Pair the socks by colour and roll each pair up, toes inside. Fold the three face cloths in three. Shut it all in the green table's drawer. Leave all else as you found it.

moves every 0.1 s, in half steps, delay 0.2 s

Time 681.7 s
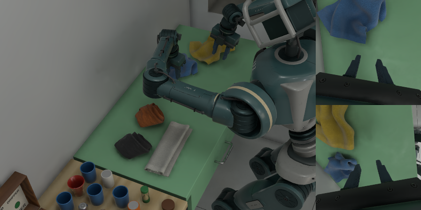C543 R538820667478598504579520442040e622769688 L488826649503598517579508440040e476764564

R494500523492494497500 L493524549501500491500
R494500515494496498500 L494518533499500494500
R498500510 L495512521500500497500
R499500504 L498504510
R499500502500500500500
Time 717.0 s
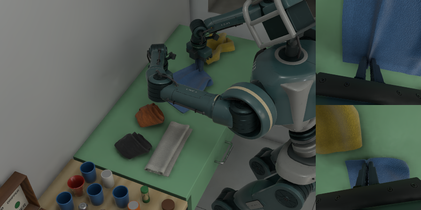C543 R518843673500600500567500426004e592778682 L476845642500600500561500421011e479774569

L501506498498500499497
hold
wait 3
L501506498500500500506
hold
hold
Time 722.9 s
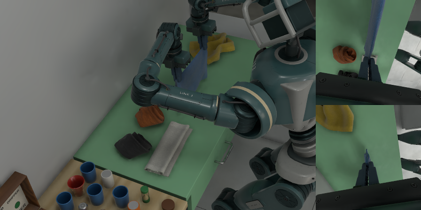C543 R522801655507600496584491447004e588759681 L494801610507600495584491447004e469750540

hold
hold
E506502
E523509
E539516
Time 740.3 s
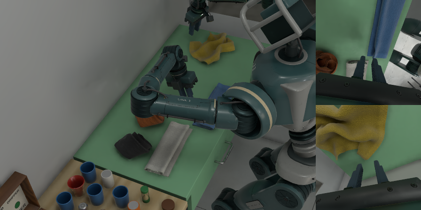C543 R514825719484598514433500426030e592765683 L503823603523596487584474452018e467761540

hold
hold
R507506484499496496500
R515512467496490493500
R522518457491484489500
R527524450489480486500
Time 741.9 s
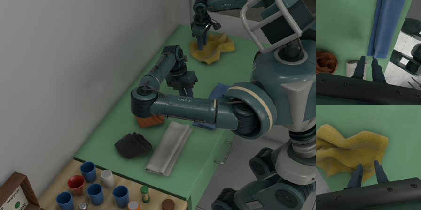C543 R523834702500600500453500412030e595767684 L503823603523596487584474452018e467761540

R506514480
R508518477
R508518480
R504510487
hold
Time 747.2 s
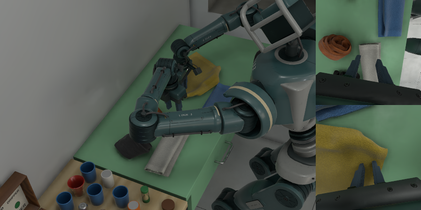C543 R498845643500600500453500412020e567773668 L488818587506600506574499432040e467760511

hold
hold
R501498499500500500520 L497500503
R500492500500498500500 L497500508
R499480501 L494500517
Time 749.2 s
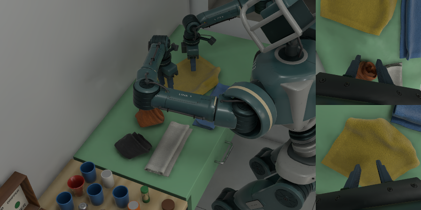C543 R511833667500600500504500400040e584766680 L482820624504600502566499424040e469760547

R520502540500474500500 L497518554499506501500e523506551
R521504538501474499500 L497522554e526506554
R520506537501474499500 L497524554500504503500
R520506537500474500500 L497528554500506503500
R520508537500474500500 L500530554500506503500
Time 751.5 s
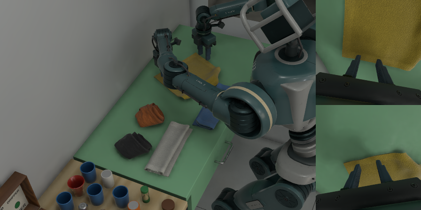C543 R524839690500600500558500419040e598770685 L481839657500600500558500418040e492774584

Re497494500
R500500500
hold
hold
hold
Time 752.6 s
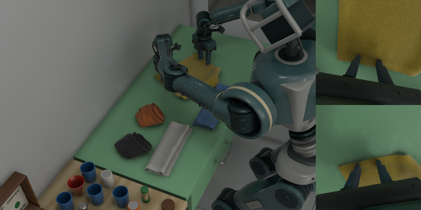C543 R524844688500600500558500419040e597772685 L481844656500600500558500419040e492777584

hold
R500504500500500500497 L500504500500500500497
R500504500500500500497
L500504500500500500497
R501504501499500499497
L500504500500500500497
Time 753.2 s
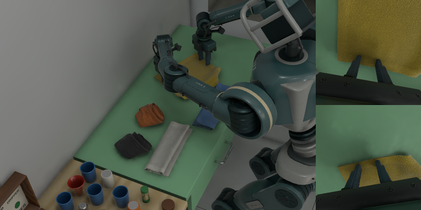C543 R524845688499600500558500419038e597772685 L481845656500600500558500419038e492777584

R501504501501500499497
L500504500500500500497
R500504500500500500497
L500504500499500499497
R501504501500500500497
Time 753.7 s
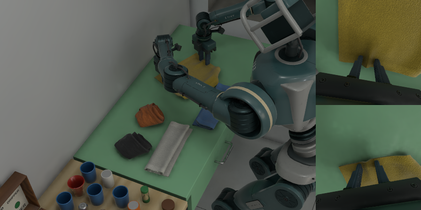C543 R524845688500600500558500419032e597772685 L481845656500600500558500419030e492777583

L500504500500500500497
R501504501500500500497
L497504500500500500497
R501504501499500499497
L500504500500500500497
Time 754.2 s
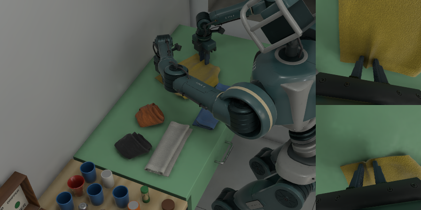C543 R524845688499600500558500419024e597772685 L481845656500600500558500419024e493777584

R500504500501500499497
L500504500500500500497
R500504500500500500497
L500504500499500499497
R501504501500500500497
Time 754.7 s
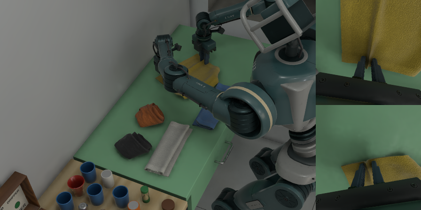C543 R524845689500600500558500419019e597772685 L481845656500600500558500419016e492777584

L500504500500500500497
R501504501500500500497
L499504499500500500497
R501504501500500500497
L500504500500498500497
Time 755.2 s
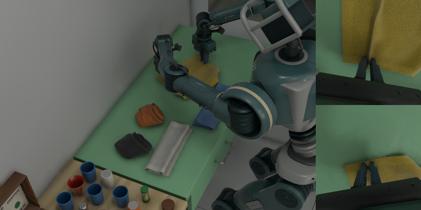C543 R524845688500600500558500419011e597772685 L481845656500600500558500418011e493777584

R501504499499500499497
hold
hold
hold
L500504500501500499506
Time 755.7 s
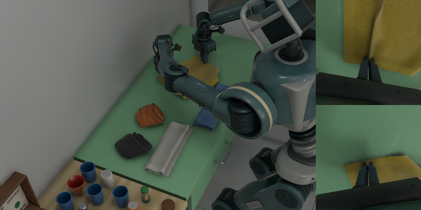C543 R524845688500600500558500419005e597772685 L481845656500600500558500419005e493777584

R501504501501500499506
hold
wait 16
R501504501500500500490 L500504500499500499490
hold
hold
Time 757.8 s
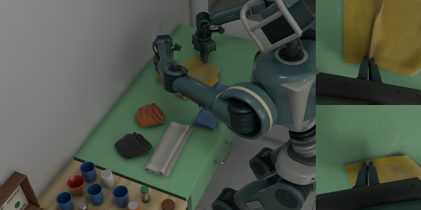C543 R524845689500600500559500419005e597772685 L481845656500600501558500419005e492777583

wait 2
R501500499 L500500500
R500494500 L500494500
R501482501500498500500 L499482499500498500500
R500470500 L500468497e490476493
R500460497500498500500 L503456494500496500500e487464493
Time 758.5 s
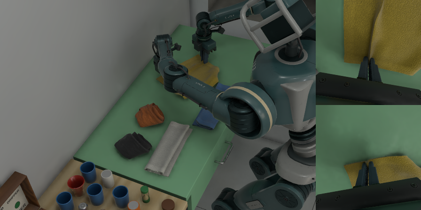C543 R524845688500600500559500419005e597772685 L481844656501600500558500419004e492777583

R500454497500496500500 L504450493500494500500e484468487
R500450497500496500500 L504448490500494500500e483470489
R500450497499496499500 L506448489500494500500
R500448494499494499500 L506448483500492500500
R500448489500492500500 L508448477500492500500
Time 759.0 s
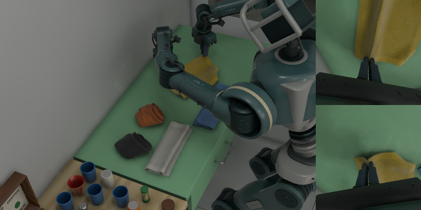C543 R524834688500600500561500421005e599767685 L482833655500600500561500421004e489769581

R500448483500490500500 L510450470500492500500
R500448480500490500500 L508452466500490500500
R496450479500490500500 L508454463499490499500
R494454477500490500500 L507456462499490499500
R491458475499488499500 L503460460497488500500e481470465
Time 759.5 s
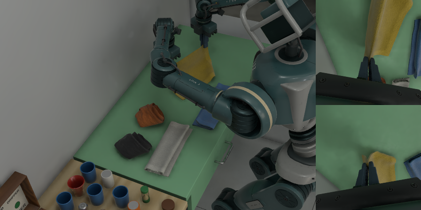C543 R524819684500600500567500426005e599760685 L484818648500600501567501426004e482761573

R487462473499488499500 L503464460497488497500e484470468
R481464473497486497500 L500466458497486497500e483478463
R477466472497484497500 L498470453497484497500
R472470469499484496500 L497472452497484497500
R470474468499484496500 L494474452497484497500
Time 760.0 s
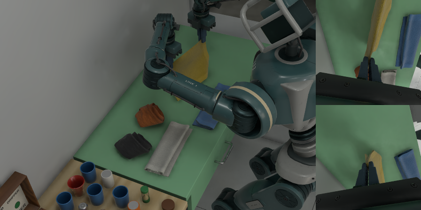C543 R521808678501600499575498433005e596755683 L485807637501600499575499434004e477753563

R473480473497486497500 L493480459497488497500
R477484477499490499500 L494484466497490497500
R484490485500492500500 L497490477497492497500
R490494493 L497494486
R494498497
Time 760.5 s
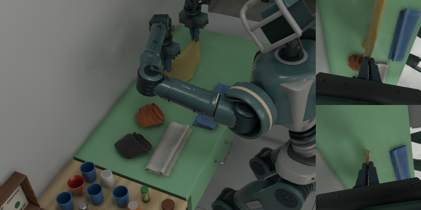C543 R514801670504600498583495444005e586753679 L484801625504600498583495444004e472751552

R499500499 L500500500500498500500
hold
R501500501499498499500 L500500500
hold
R500502500500500500500
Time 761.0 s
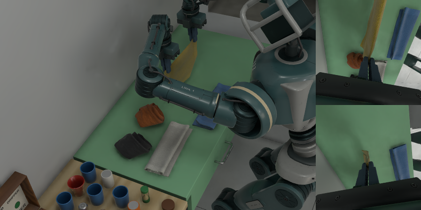C543 R513800669504600498584495445005e585752678 L484800623505600497584495446004e472751551

hold
hold
hold
hold
hold
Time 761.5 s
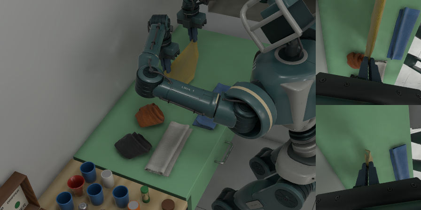C543 R513800669504600497584495446005e585752678 L484800623505600497584495446004e472751551

hold
hold
hold
hold
hold
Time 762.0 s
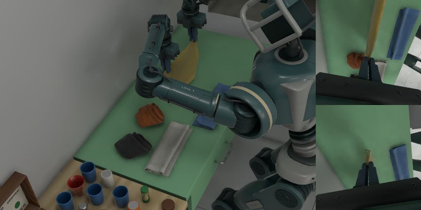C543 R513800669504600497584495446005e585752678 L484800623505600497584495446004e472751551

hold
hold
hold
hold
hold
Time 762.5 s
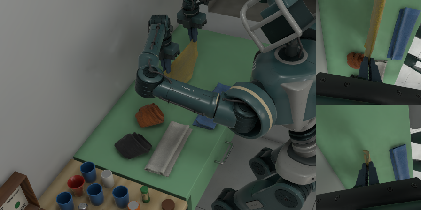C543 R513800669504600497584495446005e585752678 L484800623505600497584495446004e472751551

hold
hold
hold
hold
hold
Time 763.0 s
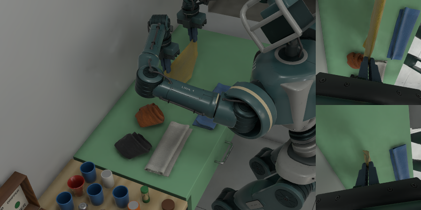C543 R513800669504600497584495446005e585752678 L484800623505600497584495446004e472751551

hold
hold
hold
hold
hold
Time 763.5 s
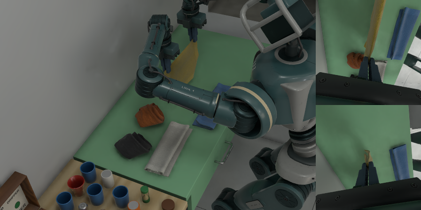C543 R513800669504600497584495446005e585752678 L484800623505600497584495446004e472751551

hold
hold
hold
hold
hold
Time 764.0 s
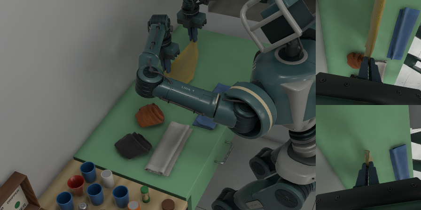C543 R513800669504600497584495446005e585752678 L484800623505600497584495446004e472751551

hold
hold
hold
hold
hold
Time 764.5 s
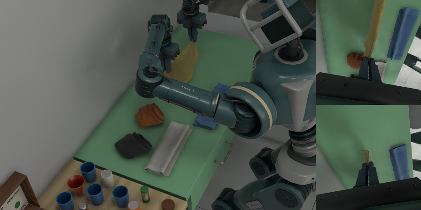C543 R513800669504600497584495446005e585752678 L484800623505600497584495446004e472751551

hold
hold
hold
hold
hold
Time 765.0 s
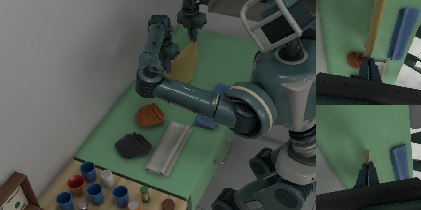C543 R513800669504600497584495446005e585752678 L484800623505600497584495446004e472751551

hold
hold
hold
hold
hold
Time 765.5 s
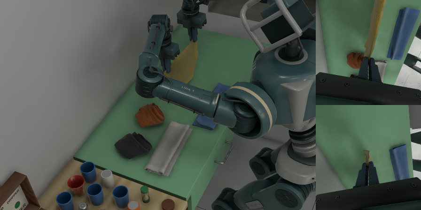C543 R513800669504600497584495446005e585752678 L484800623505600497584495446004e472751551

R497500500 L499500499
R493500499499498499500 L494502497500498500500
R487500499 L491504494499496499500
R483502500499496499500 L487504493497496497500
R477504500499494499500 L486506492497494497500
R475506500500494497500 L486510489499492496500
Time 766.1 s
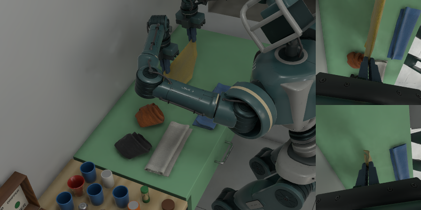C543 R511800669505600497584494446005e583752677 L483801623505600497585494447004e471751550

R475510497499492496500 L487514487499490496500
R479514496499492496500 L490518487496492496500
R487518496499494496500 L499524490496496496500e497506494
R496522493499496496500 L504528490499498496500
R506528489497498497500 L510530487499498496500
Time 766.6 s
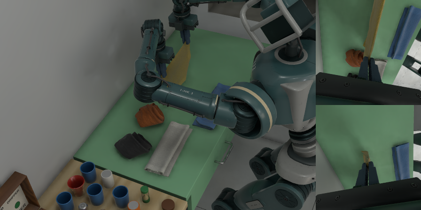C543 R505803668508600496587491452005e575754673 L479804620509599495588490453004e470753548

R511534489497498497500 L513532487
R514534489499500496500 L516528490497500497500
R515530487499500496500 L517526489
R518526487 L518524484
R521526484499500499500 L523522483500500497500
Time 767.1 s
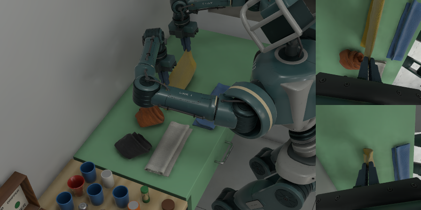C543 R506811666512599494587487453005e575758673 L482812617512599494588486454004e469757546

R523524483497500497500 L524520484499500496500
R524520484 L524520484
R527520484 L525518483497500497500
R528518483500500497500e517500511 L528516483e500498494
R530516484499500496500e516498510 L528514486e500496494
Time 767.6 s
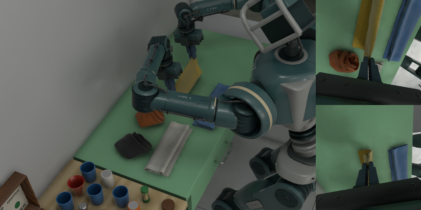C543 R512817661514599493587484454005e579761676 L488818613514599493587484454004e468760543

R530512484 L527510484499500496500
R530512484497498497500 L530510484
R530510484497500497500 L530510484499500496500
R531508483499500496500 L530508484497500497500
R531506483499500496500 L530504484497498497500
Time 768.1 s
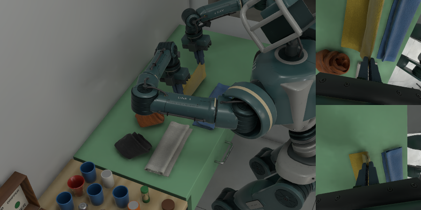C543 R520822657516598492587482454005e584762679 L495822609517598491587481454004e467760541

R532504484499500496500 L530502484499500496500
R530502484497500497500 L528502486
R525502486 L524502487
R521500490499500499500 L520500489499500499500
R517500491 L517500491
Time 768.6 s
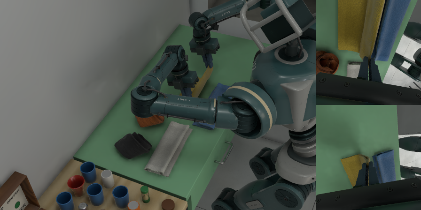C543 R528823652518598490586479454005e589762682 L503823604519598490586479454004e467762540

R513500493500500497500 L514500494
R510500496 L510500496499500499500
R506500497499500499500 L506500497
hold
hold
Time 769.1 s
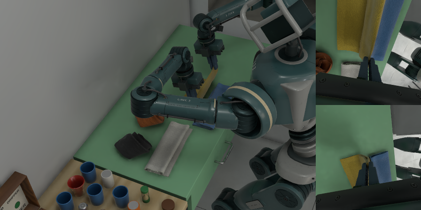C543 R533823650520598490586478454005e592762683 L508823602520597490586478454004e467762540

hold
hold
R499502501499500499500 L497502500499500499500
R496504501499500496500 L496504501499500496500
R494506503497498494500 L494508503497498494500
R490508504496498493500 L490510504496498493500
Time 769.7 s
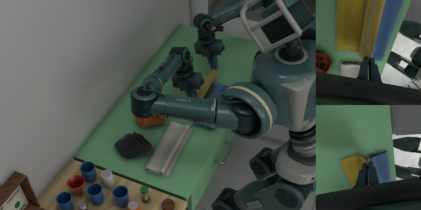C543 R533824650520597489586477454005e592763683 L508824602521597489586477454004e467762540

R489512506496500493500 L489510506496500493500
R487514507497500492500 L487512507497500492500
R487514507496500490500 L487514507496500490500
R487514507494500489500 L484514507494500489500
R487516507494500489500 L484514507496500490500
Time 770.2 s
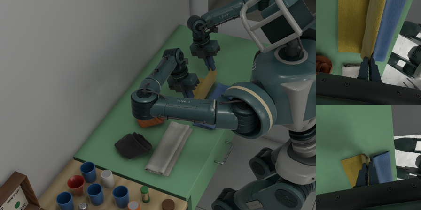C543 R530826651527595486584469456005e587765681 L505827604528595486584469456004e467765541

R486516509496500490500 L487516507496500490500
R486516509496500490500 L487516507494500492500
R487516507496500490500 L487516507493500490500e503508511
R487516507496500490500 L487516507494500489500
R487516507496500490500 L484516507496500490500
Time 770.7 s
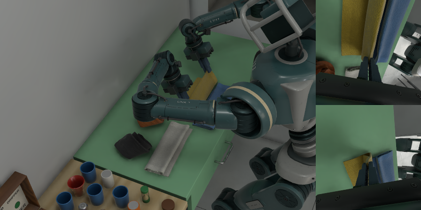C543 R526831654536591481580459457005e580768677 L501831606536591481581459457004e467769543

R486516506494500492500 L486516506496500490500
R487516507494500492500 L487516507494500492500
R486516509494500489500 L487516507494500492500
R486516509494500489500 L486518509494500489500
R487516507496500490500 L484516507494500489500
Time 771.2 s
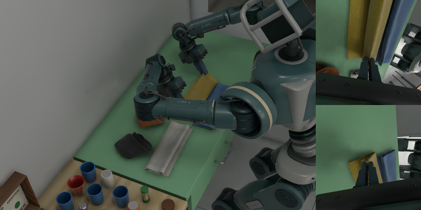C543 R522835656544586476576450459005e572773672 L497835608545586477576450460004e468773547

R487516507496500490500 L486514509494500492500
R487514507496500490500 L487514507494500492500
R487512507496500490500 L487512507496500490500
R487508507497498492500 L489510506496500490500
R490506504499498493500 L490506504497500494500
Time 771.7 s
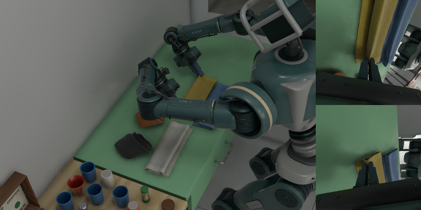C543 R518839658552580472571441462005e563778663 L493839610553580472571440462004e471778552

R493504504497500494500 L492504503496500496500
R496504501 L494504503
R497502500 L497502503499500499500
L499500501
L500500500
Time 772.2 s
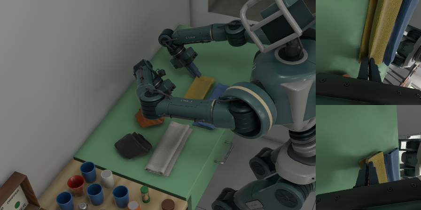C543 R516841659556577470568436464005e554782651 L491841611556577470568436464004e473780556

hold
R500500500499500499500
hold
R500500500
hold
hold
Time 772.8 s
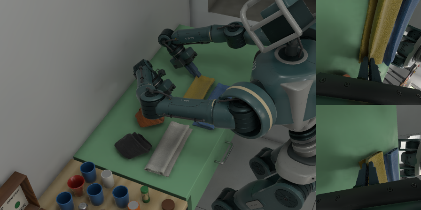C543 R516841659557577470568436464005e553782649 L491841611556577470568436464004e473780556

R500500500500500500514 L500500500500500497514
hold
L500500500500500500500
hold
hold
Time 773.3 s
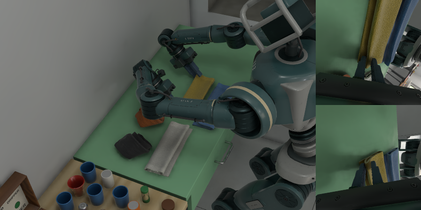C543 R516841659557577470568436464019e553783649 L491841611557576470567435464018e473781556

hold
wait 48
R500500500501500501500
R499500501 L499500501500500503500
R494498503503500506500 L494498503503500506500
R493496501504500507500 L492494503506500508500
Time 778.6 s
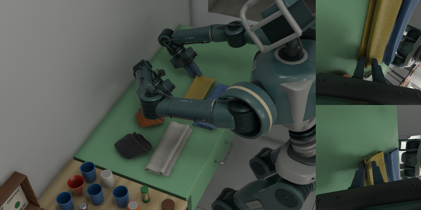C543 R516841659556577470568436464019e554782650 L491841611557577470568436464018e473780556

R492490506506500511500e517472537 L490490504506500511500
R487488507506500514500 L487486507507500513500
R486480509507500516500 L486482509509500514500e493472490
R486476506507500516500 L487478507507500516500
R492476506509500517500 L493474504509500517500
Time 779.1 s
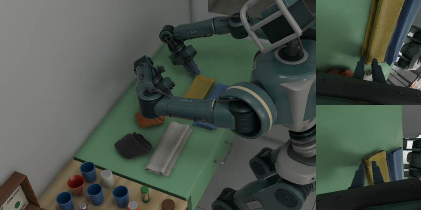C543 R513838660549584474574445461019e557777657 L488838612549584475574445461018e471777554

R497476503509502517500 L497474500509500517500
R504474499509502517500 L503476497509500517500
R508474497507500516500 L507476496507500516500
R511476497507500516500 L510474493507500516500
R513476496507500516500 L511474491510500516500
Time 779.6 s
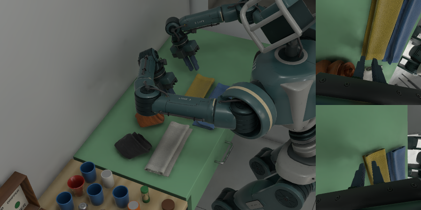C543 R512832661535592482581461457019e566768667 L487832613535592482581461457018e469770550

R516476493509500514500 L513476490509500514500
R517476491509500514500 L514478489507500513500
R520476491507500513500 L517478486507500513500
R524478490506500511500 L521478482507500513500
R530478487504500513500e544472521 L524476479507500513500e500470480
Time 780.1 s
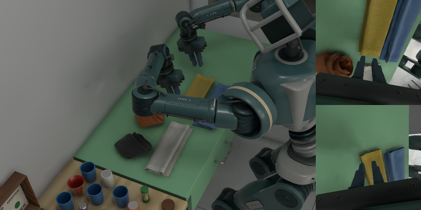C543 R517825659521597489586476454019e577761676 L491825610522597489586476455018e467764543

R532478487506500514500 L527478476504500513500e498474479
R534480486506500511500 L530480476506500511500e500482483
R534482486506500508500 L530482476504500510500e500482483
R528484489506500508500 L524484479503500508500
R524488490504500507500 L520488483503500506500
